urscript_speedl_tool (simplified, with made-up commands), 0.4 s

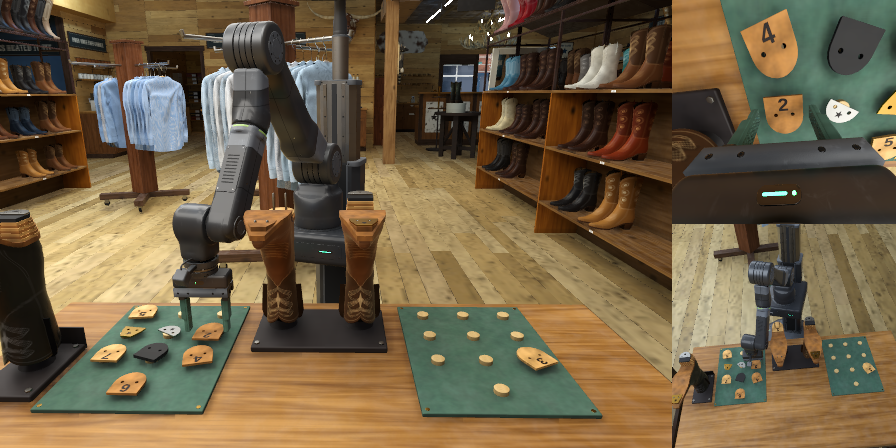R -274 468 847, 0 100 0, -100 0 4, 70. Base. Camera 1209, 0 28 96, 100 1 0

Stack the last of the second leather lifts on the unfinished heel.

speedl(in_tool([0.000, 0.000, 0.022, 0.00, 0.00, 0.00]), a=5)
rq_move(92)
set_base([0.000, 0.000, 0.000])
